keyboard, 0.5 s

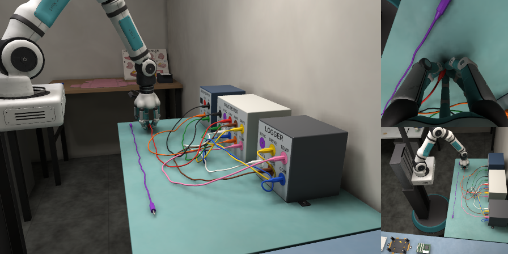R -182 369 1233, -2 99 10, 100 3 -4, 9, tips 0 -11 144, 13 -4 144, 6 8 143, -7 14 145, -14 -7 145. Base. Camera 393, 0 29 96, 100 1 0

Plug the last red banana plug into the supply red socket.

> d9 r33 s29 x2 thumb 0 8 -6 index -9 3 -9 middle -6 -8 -9 ring 5 -9 -9 little 9 5 -9
